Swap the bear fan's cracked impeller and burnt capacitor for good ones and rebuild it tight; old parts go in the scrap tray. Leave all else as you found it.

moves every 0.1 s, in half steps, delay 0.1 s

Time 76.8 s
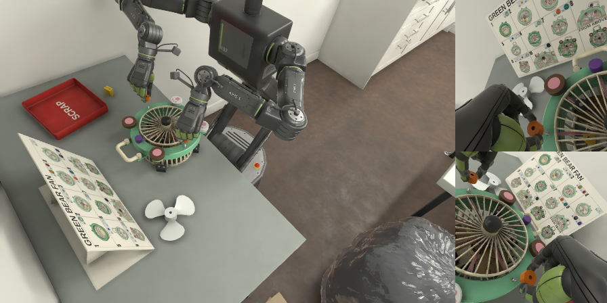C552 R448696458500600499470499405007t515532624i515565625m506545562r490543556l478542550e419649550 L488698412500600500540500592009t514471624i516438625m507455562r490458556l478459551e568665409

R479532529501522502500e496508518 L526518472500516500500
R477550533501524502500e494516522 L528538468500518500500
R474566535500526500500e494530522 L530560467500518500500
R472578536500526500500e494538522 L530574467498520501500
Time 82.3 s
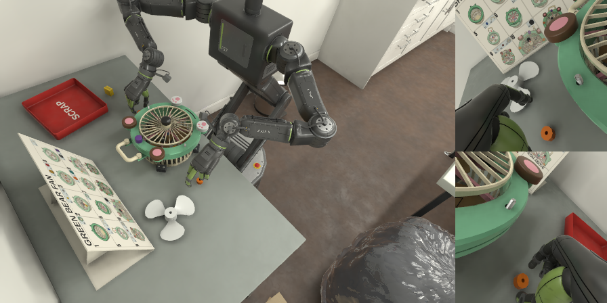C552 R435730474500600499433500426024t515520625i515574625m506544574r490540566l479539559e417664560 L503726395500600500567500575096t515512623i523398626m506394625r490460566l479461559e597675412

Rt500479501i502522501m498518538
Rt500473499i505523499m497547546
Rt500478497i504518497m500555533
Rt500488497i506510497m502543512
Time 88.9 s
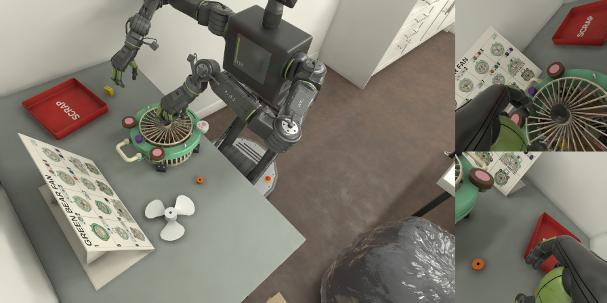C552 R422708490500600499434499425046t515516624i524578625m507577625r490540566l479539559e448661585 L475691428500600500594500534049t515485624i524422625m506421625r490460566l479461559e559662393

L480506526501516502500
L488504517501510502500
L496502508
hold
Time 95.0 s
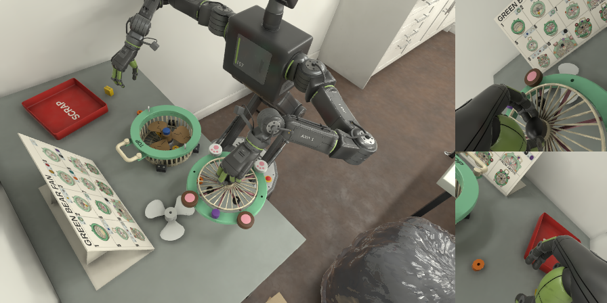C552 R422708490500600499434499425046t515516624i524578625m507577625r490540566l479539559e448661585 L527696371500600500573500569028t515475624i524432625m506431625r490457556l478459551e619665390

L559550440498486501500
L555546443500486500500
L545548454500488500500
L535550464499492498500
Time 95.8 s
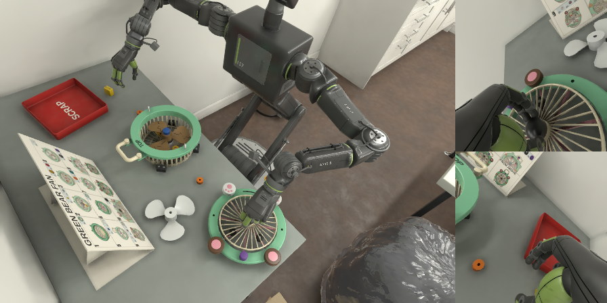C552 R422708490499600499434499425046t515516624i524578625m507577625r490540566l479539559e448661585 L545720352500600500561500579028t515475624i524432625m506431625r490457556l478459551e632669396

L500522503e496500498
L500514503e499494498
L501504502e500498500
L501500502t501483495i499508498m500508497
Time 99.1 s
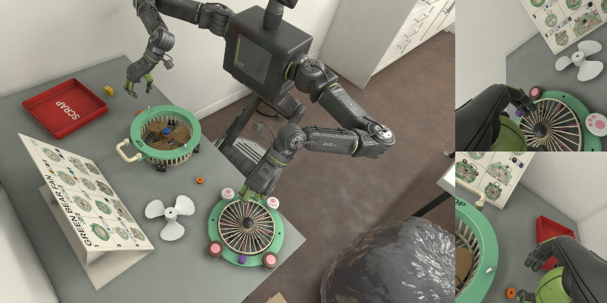C552 R442701465499600500411499455036t515521625i524573625m507573625r490540566l479539560e434653548 L544700366500600500565500576053t515488624i524419625m506419625r490460566l479461560e635665397

R564486426500534500500e521468360 L497464535
R564498426500534500500e536450369 L498472527
R559508430500532500500e552444376 L499480518500502500500
R551516439500528500500e551462398 L500490510
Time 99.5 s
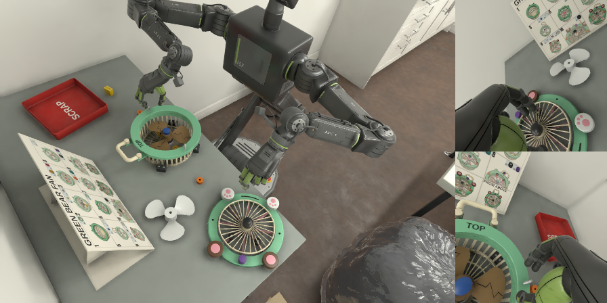C552 R456699448500600500402500479037t515521625i524573625m507573626r490540566l479539560e439645517 L543693374500600499567501574053t515488624i524419625m506419625r490460566l479461560e634663397

R542524451498524501500e548480416 L499494506
R532528464498518501500e541486436
R523528474498514501500e531498452
R515522483499510498500e521510465
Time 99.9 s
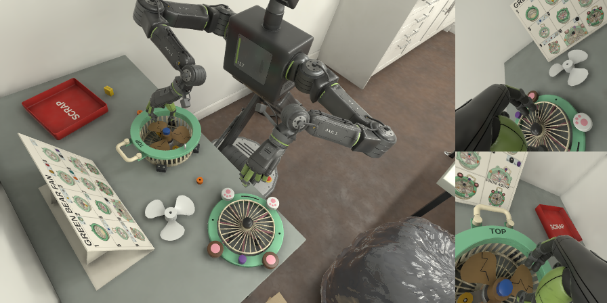C552 R466704436499600500400499497037t515521625i524573625m507573626r490540566l479539560e449639499 L543692375500600499568500574053t515488624i524419625m506419625r490460566l479461560e634663397

R511514491499506498500
R507506497
hold
R500498503
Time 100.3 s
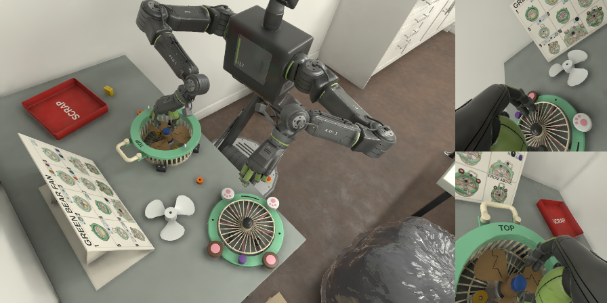C552 R469708433500600500400500503037t515521625i524573625m507573626r490540566l479539560e452640494 L543692375500600500568500574053t515488624i524419625m506419625r490460566l479461560e634663397

hold
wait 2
R498498501
R497498502 L498498504
hold
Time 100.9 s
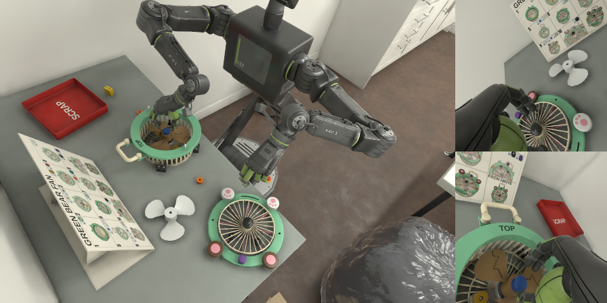C552 R468708433500600500400500503037t515521625i524573625m507573626r490540566l479539560e452640494 L543692375500600500568500574053t515488624i524419625m506419625r490460566l479461560e634663397

hold
hold
R501504504
R502510506
R501514504
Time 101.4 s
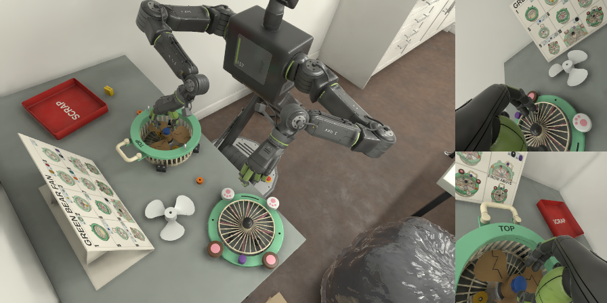C552 R468708433500600500400500503037t515521625i524573625m507573626r490540566l479539560e452640494 L543692375500600500568500574053t515488624i524419625m506419625r490460566l479461560e634663397

R500516503
R500520503
R500522503
R500520503
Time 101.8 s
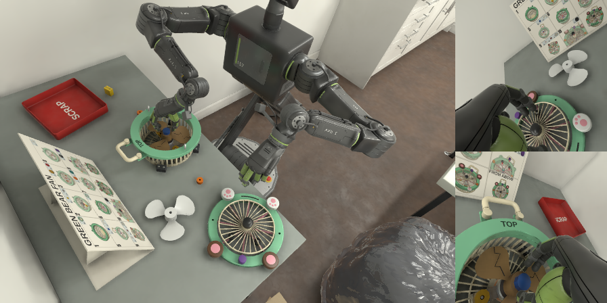C552 R468712434500600500400500503037t515521625i524573625m507573626r490540566l479539560e451643493 L543692375500600500568500574053t515488624i524419625m506419625r490460566l479461560e634663397

R501516504t500506500i500495500m500494500
hold
R500500503t500506500i500495500m500494500
Rt500505500i500495500m500494500
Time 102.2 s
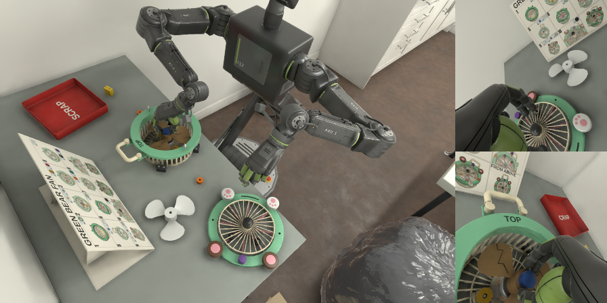C552 R468716434500600500400500503029t515525625i524569625m507569626r490540566l479539560e451645493 L543692375500600500568500574053t515488624i524419625m506419625r490460566l479461560e634663397

Rt500501500i500495500m500499500
Rt500500499i500495500m500500499
Rt500500499i500495500
Rt500502499i500499500m500498499
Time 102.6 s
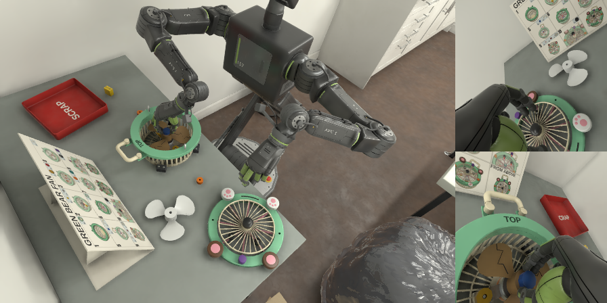C552 R468716434500600500400500503025t515526625i524563625m507568626r490540566l479539560e451645493 L543692375500600499568500574053t515488624i524419625m506419625r490460566l479461560e634663397

R500498503500492500500t501516497i499494498m499492498r500500498l500500498
R500498503500452500500t502525493i498490496m499488496r500500497e482488529 L501496504
R500500503500408497500t501519495i498491497m500492497r500500497l501500497
R498500504500386497500t500521493i498489496m500491497r500500497e452486587
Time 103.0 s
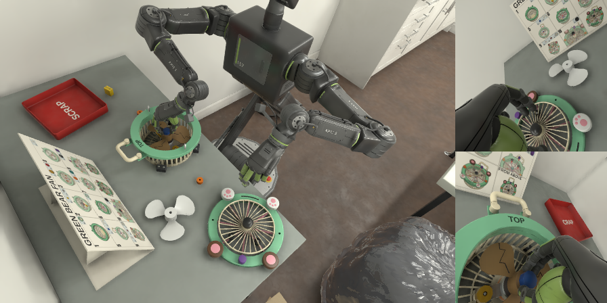C552 R468716433500600500401500488020t516529624i524562625m506564625r490540565l478539558e450644495 L543692375500600500568500574053t515488624i524419625m506419625r490460566l479461560e634663397

R500500503499390498500t498525491i498486495m500490496r500500497l501501497
R500500503499432498500t498529488i498485494m500489495r500500497
R497500502500474500500t499532486i498485494m500487494r500500497l500500498
Rt500535484i497483493m500485493r500500497l500500498
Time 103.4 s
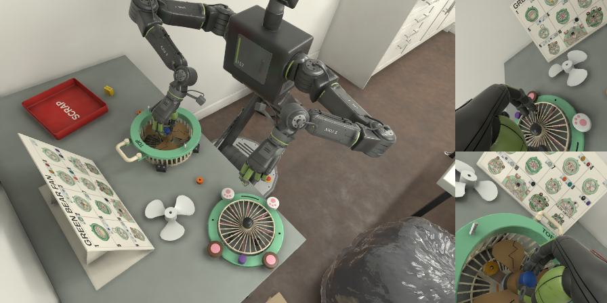C552 R469716434500600500433500426018t518529624i524562625m506563625r490540561l479540555e441643511 L543691375500600499568500574053t515488624i524419625m506419625r490460566l479461560e634663397

R497498502t500537483l500500498
Rm499484493r500501498l500501498
R497498502499494498500t500535484i498484494m499485493r500501498l500501498
R497498505500458497500t500532486i498486495m500486494e487500536
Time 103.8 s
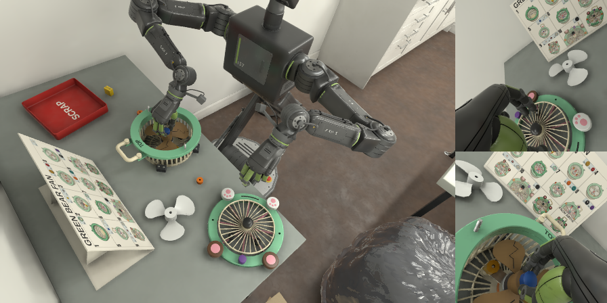C552 R469716434499600500435500424017t516530624i523561624m506563625r490540558l479540553e441643512 L543692375500600500568500574053t515488624i524419625m506419625r490460566l479461560e634663397

R498498507502420499500t500529489i498488496m501488495r500501499l500501499
R497498505499414498500t500527489i498490496e487492557
R497500505500426497500t499526490r499502499
R495500504502436499500i497490497m500488495e499486521
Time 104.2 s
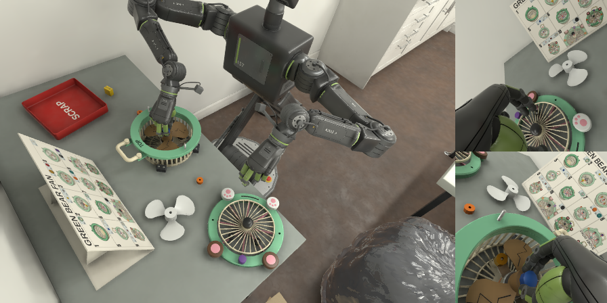C552 R469716434500600500476500403017t516530624i524560625m506564625r490542557l478542551e438642521 L543692375500600499568500574053t515488624i524419625m506419625r490460566l479461560e634663397

R495500504500440497500t499525491i497490497
R497500502499442498500e492522512
R496500501499440498500t499524491e485558510
R496500501500440497500e483578508
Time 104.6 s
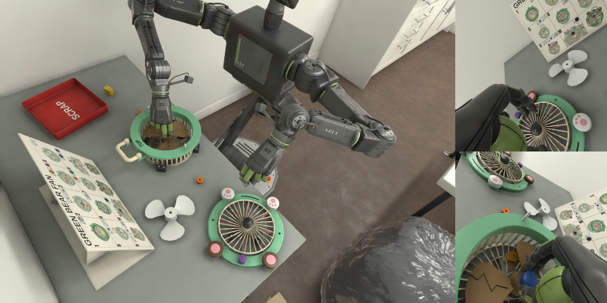C552 R469716434499600500522500402018t515529624i524561625m506564625r490543556l478542551e437642525 L543691375500600500568500574053t515488624i524419625m506419625r490460566l479461560e634663397

R496500501500438497500m500489496e489588496
R497498500502426499500e495596478
R497498500502414499500e509596457 Le502496499
R497498500500428497500t499512497i499495499m500494498
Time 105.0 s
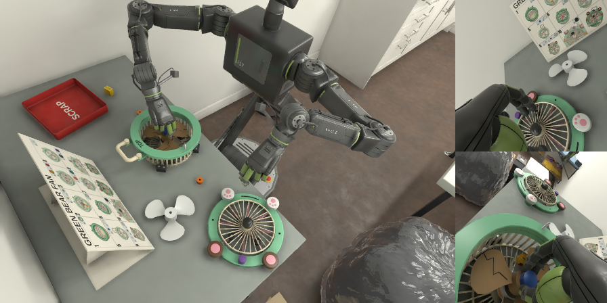C552 R468716435499600500565501424018t515530624i524561625m507564625r490543556l478542551e435660524 L543691375500600499568500574053t515488624i524419625m506419625r490460566l479461560e634663397

R497498500499464498500t501500500i500499500m500499500
Rt500498500i500502500m500502500
R500500503t499496500i500504500m500504500
R500500503502520499500t499493500i500509500m500508500r500499502l500499501
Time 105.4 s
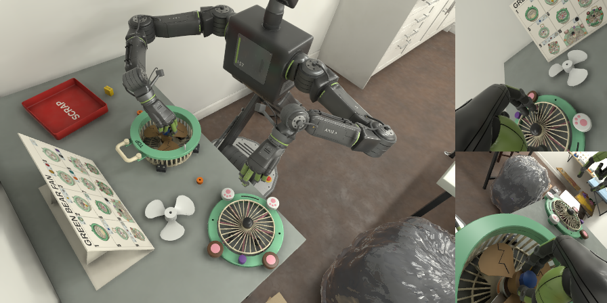C552 R468716434499600499586500449021t517527624i525562625m507566625r490543556l478542551e437668519 L543692375500600500568500574053t515488624i524419625m506419625r490460566l479461560e634662397

R500500503502556499500t499493500i499510500m500509500r501497503l501497503e489476537
R501500504501580502500t499496500i499506500m500508500r500498506l500499504 Le502500499
R502496503500580503500t500499500m500501500r500499504l500499503
R503494500498574501500t500501500m500497500l500500502 L501496502500500500500
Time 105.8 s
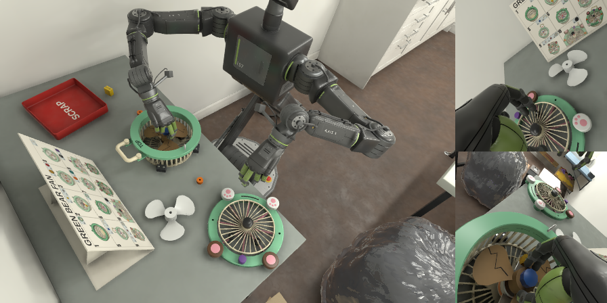C552 R468717435499600501563501422038t515521624i524573625m507575625r490540559l478540554e435663525 L543692375500600500568500574053t515488624i524419625m506419625r490460566l479461560e634663397

R501500502500572500500r500500502l500500503
R501498502500572500500r500500502
R501498502498574501500r500500502l501500502
R501498502498574501500r500500502l501500502
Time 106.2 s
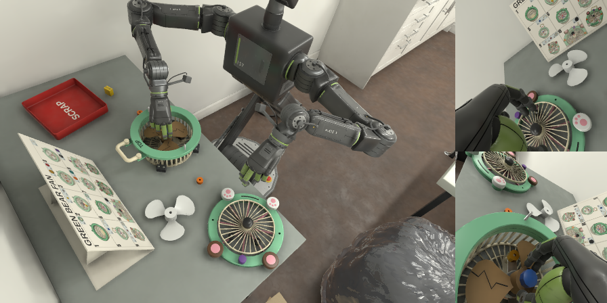C552 R468716434500600501514501401036t515522624i524572625m507572625r490540563l478540557e435657528 L543692375500600500568500574053t515488624i524419625m506419625r490460566l479461560e634662397

R501498502500582503500r500500502e509494457
R500498500500594503500r500500502l500500501
R499496498500604503500
R500496500500612503500e533498404
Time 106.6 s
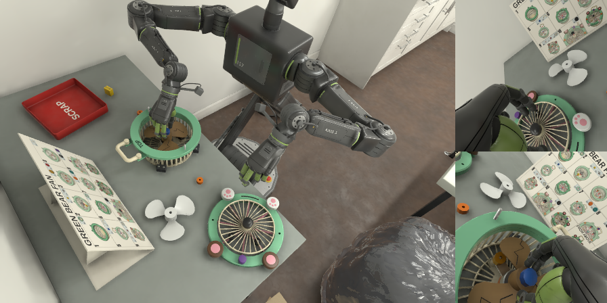C552 R469716434500600500454500411036t515522624i524572625m507572625r490540565l479540559e436656519 L543692375500600500568500574053t515488624i524419625m506419625r490460566l479461560e634662397

R500498500501616502500t500505500i500495500m500496500
R500498500501618502500e554492398
R501498502501602502500t500505500i500495500m500496500e552474418
R500496503502560503500t500504500i500495500m500496500
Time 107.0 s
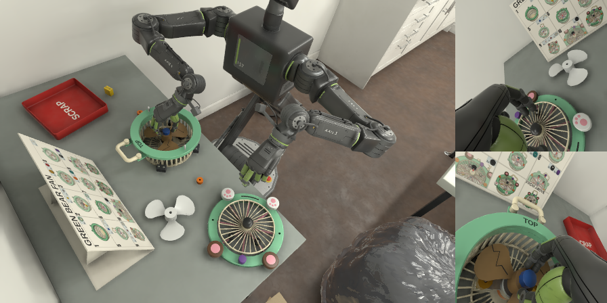C552 R469716434501600499403501476029t515525624i524569625m507569625r490540566l478540559e445656499 L543692375500600500568500574053t515488624i524419625m506419625r490460566l479461560e634663397

Rt500504500i500495500m500496500
Rt500504500i500495500m500495500
R501498504t500501500i500499500m500499500
Rt500511497i499495498m499496498r500500498l501500499
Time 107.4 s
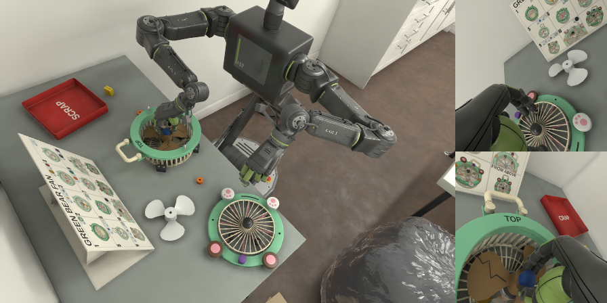C552 R468716434500600500400500503022t515528625i524564626m507566626r490540566l478540559e449653493 L543692375500600500568500574053t515488624i524419625m506419625r490460566l479461560e634662397

R502498503500486500500t501521493i498490497m499491496r500500497l501500497
R501498504499442498500t502525491i498487496m499488495
R499498506500402497500r500500497l501500498e458482572
R499498506500386497500t501524491i498486495m500488495r500500497l500500498
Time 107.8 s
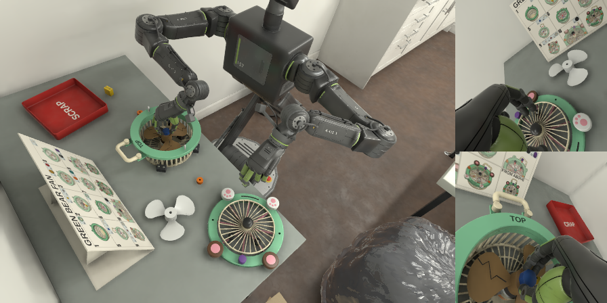C552 R469716434500600500401500484019t516530624i524564626m506565625r490540563l479540557e447653497 L543692375500600500568500574053t515488624i524419625m506419625r490460566l479461560e634662397

R499500506500384497500l500500498e456494599
R501500504500388497500t499524491r500500497l500500498
R501500504502394496500e474504582
R499500506500408497500m500490496r500501497l500501498
